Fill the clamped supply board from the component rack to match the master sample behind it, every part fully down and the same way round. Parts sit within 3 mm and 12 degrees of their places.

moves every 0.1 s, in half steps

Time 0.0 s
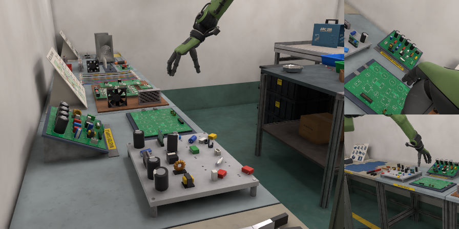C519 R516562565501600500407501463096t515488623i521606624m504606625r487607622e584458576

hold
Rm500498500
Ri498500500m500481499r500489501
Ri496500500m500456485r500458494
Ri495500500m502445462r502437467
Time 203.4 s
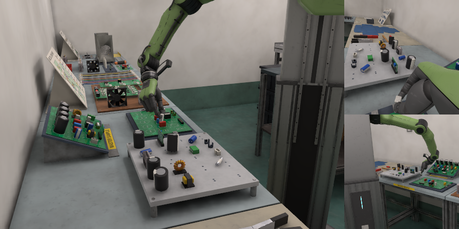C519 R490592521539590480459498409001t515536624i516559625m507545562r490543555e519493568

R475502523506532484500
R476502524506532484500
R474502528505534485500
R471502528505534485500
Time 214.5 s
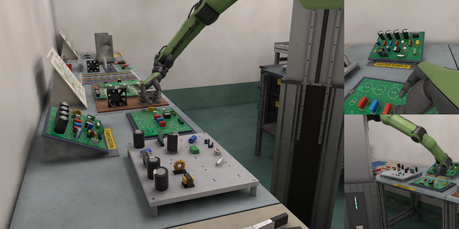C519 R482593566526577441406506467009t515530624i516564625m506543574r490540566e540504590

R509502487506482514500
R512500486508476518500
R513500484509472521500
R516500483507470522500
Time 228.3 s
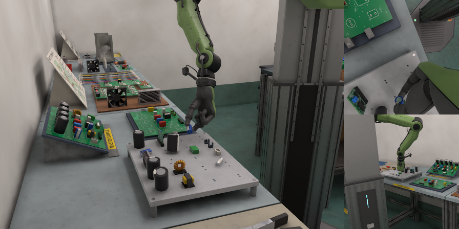C519 R515590483444548432544586525005t515533624i516560625m507545563r490543556e517489551

R484504536522490526500
R484502539523488525500
R482502540525488524500
R484502539527488523500
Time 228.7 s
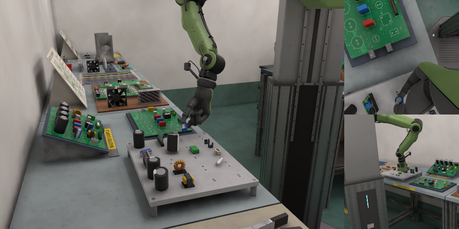C519 R511590491441548435525587542005t515533624i516560625m507545563r490543556e520491554

R482500540528488522500
R482498540528488522500
R484496539529488519500
R487498537530488518500
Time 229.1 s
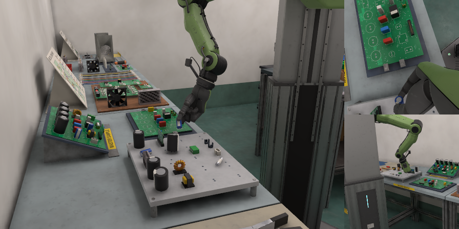C519 R507590500440552439508579560005t515533624i516560625m507545563r490543556e523493557

R487498537530488518500
R483496535531488515500
R482494533531488515500
R481496531532488514500
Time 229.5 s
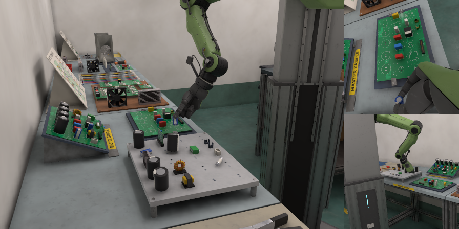C519 R504590508439558446493564577005t515533624i516560625m507545563r490543556e525495559

R481494529531488512500
R483490527531488512500
R484490529533488511500
R484490529534490510500
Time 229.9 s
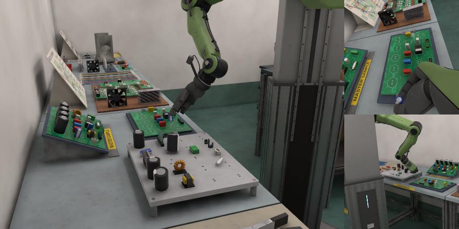C519 R500589514438564455481544588005t515533624i516560625m507545563r490543556e526496559

R484488529534490510500
R486486525533490508500
R488484524535490507500
R488484524534492505500
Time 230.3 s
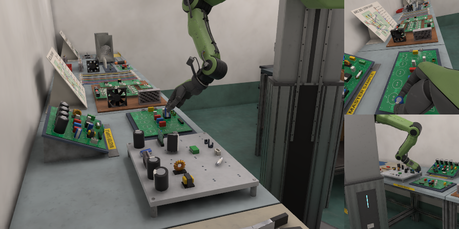C519 R497586520438571467472519594005t515533624i516560625m507545563r490543556e527497559

R489484523531494505500
R493486520527496503500
R496488515520498503500
R498490511514498502500
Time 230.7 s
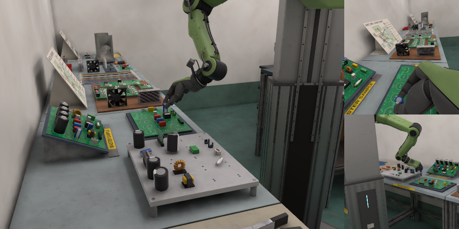C519 R496584525437575479469500595005t515533624i516560625m507545563r490543556e527498559

Rt503520493i503482494
hold
hold
hold
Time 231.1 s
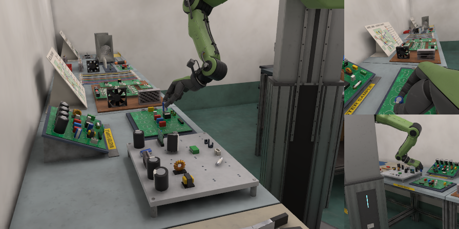C519 R496583526437575481468497595004t515533624i515560626m507545563r490543556e527498559

hold
R500508500e500510500
R500526500e500526500
R502542499e501542502
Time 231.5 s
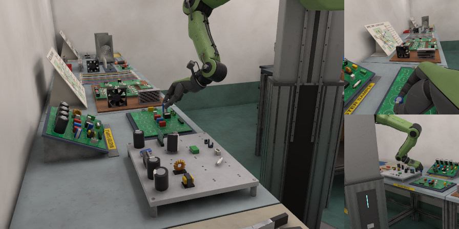C519 R496585526437575481468497595004t515534624i515560626m507545563r490543556e527501559

R502554499e503552500
R502556499e506554501
R503554500e504552502
R503544500e500544500
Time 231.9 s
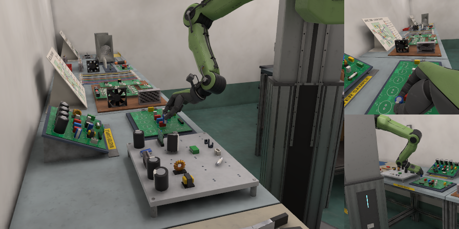C519 R496596526437575481468498595004t515534624i515560626m507545563r490543556e528512559

R503528500e494530499
hold
hold
hold
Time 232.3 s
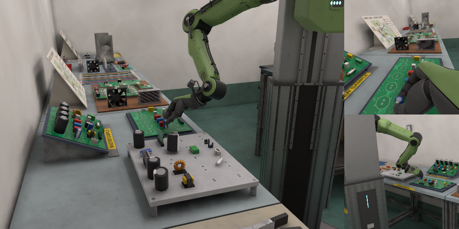C519 R496600526437575481468497595004t515534624i515560626m507545563r490543556e527515559

hold
hold
R498502501
R498506501500496497500
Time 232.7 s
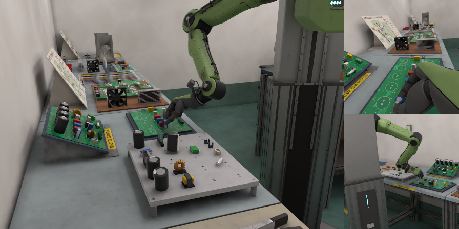C519 R496600526437575481468497595004t515534624i515560626m507545563r490543556e527515559

R498508501501492494500
R500506503499494496500
hold
R500504500
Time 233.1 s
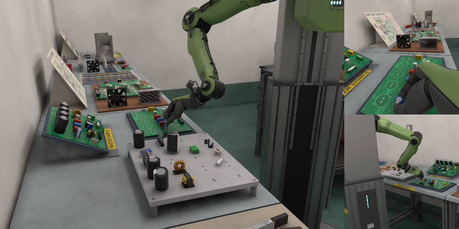C519 R496601526440577478465499594004t515534624i515560626m507545563r490543556e527514560

R500504500502500499500
R500504500
R500504500
R500506500499500498500
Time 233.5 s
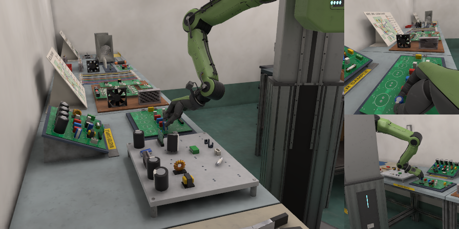C519 R495602526440577479465498594004t515534624i515560626m507545563r490543556e527515560

R500506500
hold
R500500500
hold
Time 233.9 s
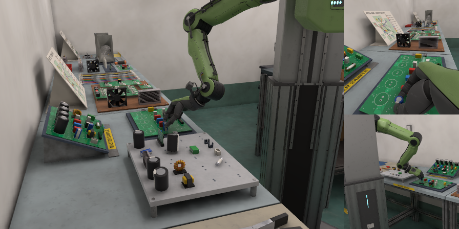C519 R496603526440577479465499594004t516534624i515560626m507545563r490543556e527515560

hold
hold
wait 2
Rt502519493i504481492
hold
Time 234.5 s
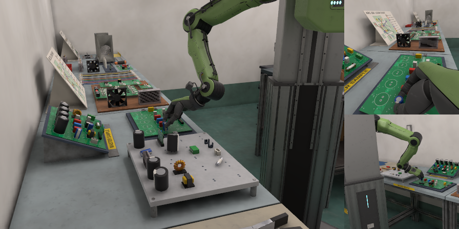C519 R495603526441577478465499594004t515533624i517560626m507545563r490543556e527515560

R499502498
hold
R500504500
hold
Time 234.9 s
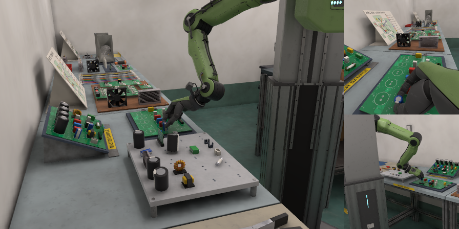C519 R496603526441578479465499594004t516534624i518560625m507545563r490543556e527515560

R497504500
R497500500
hold
hold
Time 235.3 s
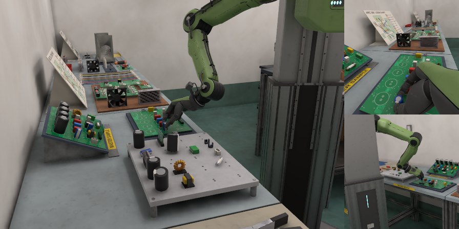C519 R495603526441577478465499594004t516534624i518560625m507545563r490543556e527515560

hold
hold
Rt503518493
Rt502509497i500490497
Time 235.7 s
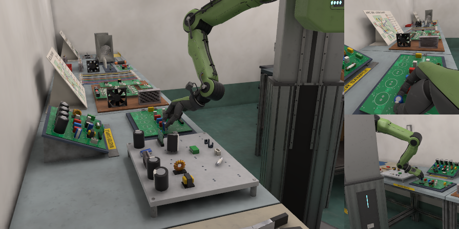C519 R495603526441577478465499594004t516534624i518560625m507545563r490543556e527515560

R500500500t500501500i500500501
R500498500t500499500i500502500
Rt500497500i501502499
R498494501500500503500t500496500i500503499
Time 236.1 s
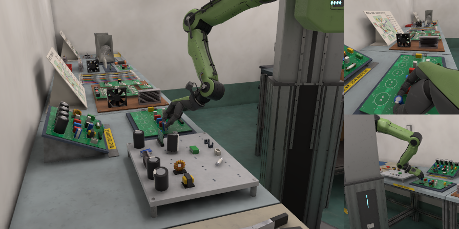C519 R495603526440577479465499594008t516531624i519563625m507545563r490543556e527515560

R498486501t499495500i499504500m500499503r500499502
R498472501498500507500i498504500m500499506r500499505
R500456500497498510500i498502500r500499505
R502458499497498510500i498501500m500500506r500499506
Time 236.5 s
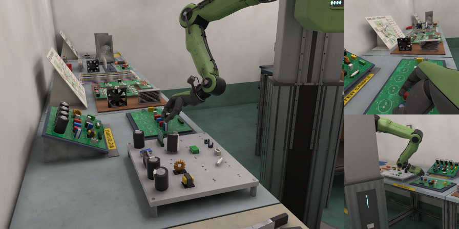C519 R495596526437574477464498593014t515527624i516567625m507544569r490542561e524511559

R502478499499500506500m500500506r500499505
R500494500m500500502r500499504
Rm499500502
Rm499500502
hold
Rm500500501
R499498498
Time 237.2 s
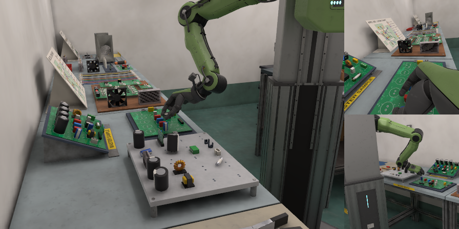C519 R495594526435573477464498593014t515527624i516567626m506543574r490541566e523509558

hold
hold
R500500500
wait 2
R500490500e500488500
R500474500e500474500
R500464500e500462500
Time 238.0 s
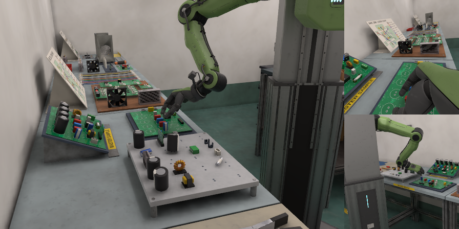C519 R495592526435573477464498593014t515527624i516567626m506543574r490541566e523506558

R500466500e499466498
R500480500
hold
hold
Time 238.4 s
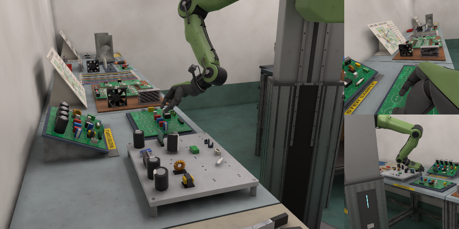C519 R495587526435573477464498593014t515527624i516567626m506543574r490541566e523502558

hold
hold
R502496496494504502500t500493500i499506500
R502496493486508505500t500489500i499511500
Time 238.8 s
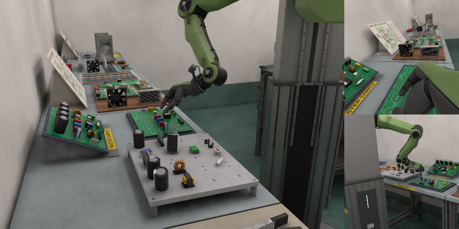C519 R495587526435572476465499594016t515525624i515569626m506543574r490541566e523502558

R502498486479514508500
R503500483474518509500
R503498483473520510500
R503498483470520510500
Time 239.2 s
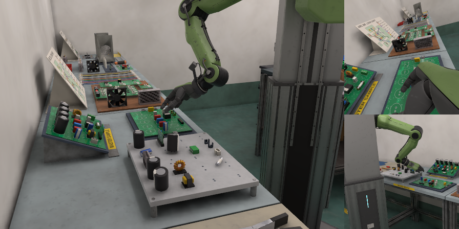C519 R495587523427563473476514596030t515516624i515578626m506543574r490541566e523504558

R504498482470520510500
R503496480470520510500
R504496482470520510500
R504496482470520510500
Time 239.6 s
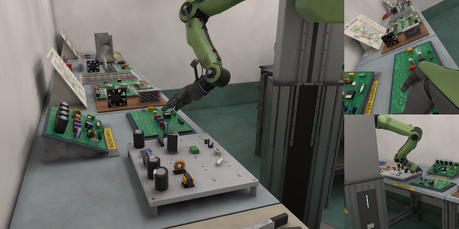C519 R495585519419551471488533594031t515516624i515578626m506543574r490541566e524506557

R504498482472522508500
R504498482472522508500
R503496480472520508500
R502496479472520508500
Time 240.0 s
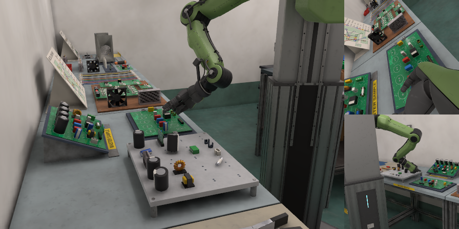C519 R496585515412540475499552586031t515516624i515578626m506543574r490541566e525509556

R502496479470520510500
R502496479470522510500
R505496479472520508500
R506496481470520507500
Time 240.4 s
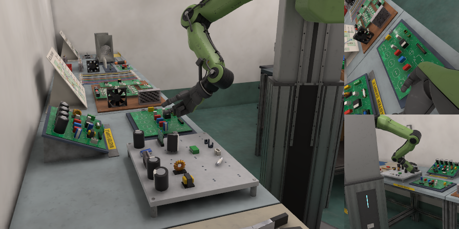C519 R496583511406529481507569572031t515516624i515578626m506543574r490541566e525512554

R506496481470520507500
R505496479470522507500
R505496479472522508500
R505494479470522507500
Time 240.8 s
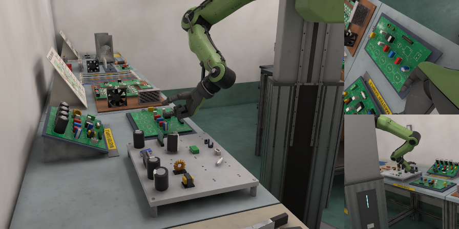C519 R497582507403520491512583554031t515516624i515578626m506543574r490541566e526514552

R505494479470520507500
R503496478470520507500
R502496479470522507500
R503496480470522507500
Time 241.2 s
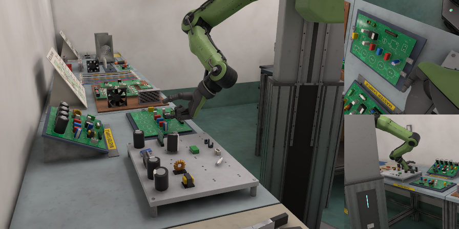C519 R498581503401514502514593533031t515516624i515578626m506543574r490541566e526516550

R503496480472522506500
R502496479472522506500
R503494478472522506500
R503494478472522506500
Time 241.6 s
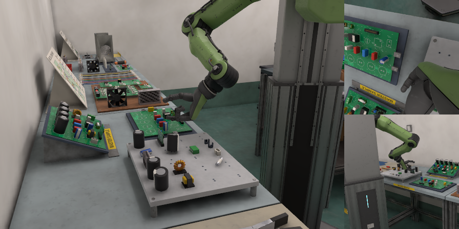C519 R498580499402511516513599510031t515516624i515578626m506543574r490541566e526518548

R505496479472522506500
R505496479472522506500
R506496478469522505500
R506494478469522505500
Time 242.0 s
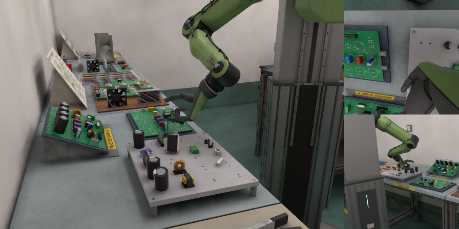C519 R499580495405512529509599488031t515516624i515578626m506543574r490541566e526520545

R505494479471522504500
R505496479474522505500
R504496482475520503500
R504496485478516504500
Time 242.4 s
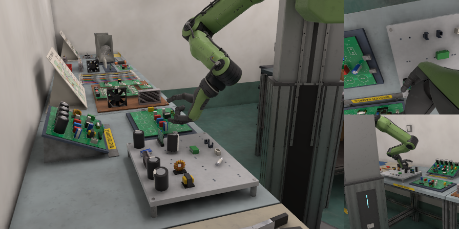C519 R501579492410516541502595468031t515516624i515578626m506543574r490541566e526522543

R503498488484512502500
R502498489490508503500
R501498494496504501500
hold
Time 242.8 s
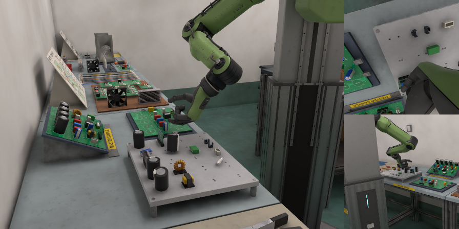C519 R501578490413518545498591460031t515516624i515578626m506543574r490541566e526522541

R500500500500500500500
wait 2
R499500496494506502500
R498498491487510502500
R501496484480516503500
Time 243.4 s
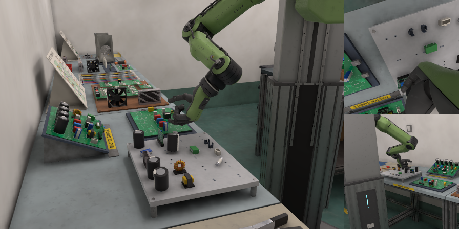C519 R501578489414519548496590456031t515516624i515578626m506543574r490541566e526523541

R505494479475520503500
R505496476472524503500
R503496478471524504500
R503496478471524504500
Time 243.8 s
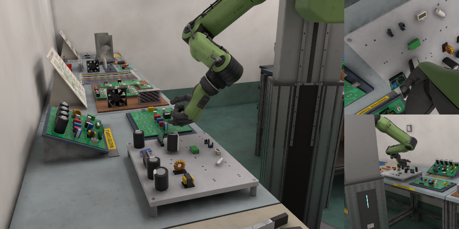C519 R502578485422527556485579441031t515516624i515578626m506543574r490541566e526524538

R505496479472522503500
R505496479472522503500
R506494478472524503500
R505494476472524503500
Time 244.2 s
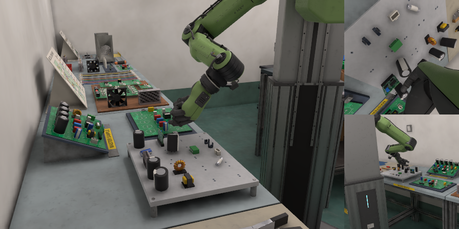C519 R503577481431538562472565430031t515516624i515578626m506543574r490541566e526525536

R503496478472524503500
R502498479471524501500
R505498479471524501500
R505498479471524501500
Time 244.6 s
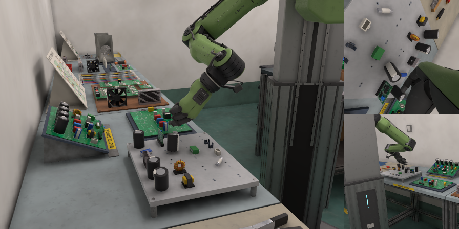C519 R504577476442550564458550424031t515516624i515578626m506543574r490541566e526526533

R503496478472524503500
R502498479474524502500
R503500480473524500500
R503500480473524500500
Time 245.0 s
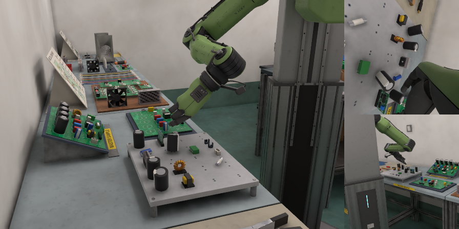C519 R506578471453562563444534424031t515516624i515578626m506543574r490541566e526527531

R503498480473524500500
R505498479473524500500
R505498479473524500500
R505498479473526500500
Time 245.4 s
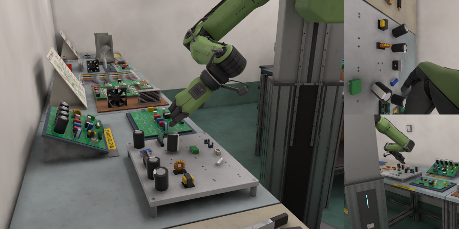C519 R507578467463574557431519430031t515516624i515578626m506543574r490541566e526529529

R505498479473526500500
R503500478473524500500
R504500475474524499500
R503500478474526499500
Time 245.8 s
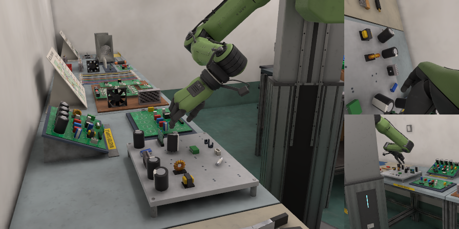C519 R508578462473584547419507441031t515516624i515578626m506543574r490541566e527530527

R505500479474526499500
R505500479473526497500
R506500478473526497500
R506502478473526497500
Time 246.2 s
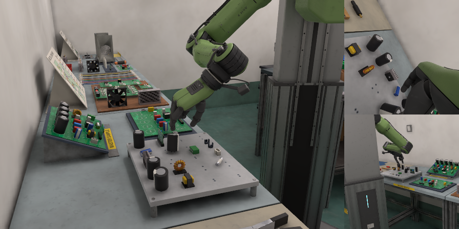C519 R509579457482592535409498458031t515516624i515578626m506543574r490541566e529532524

R508502477473526497500
R508502477475526496500
R507502480475526496500
R507504480475526496500
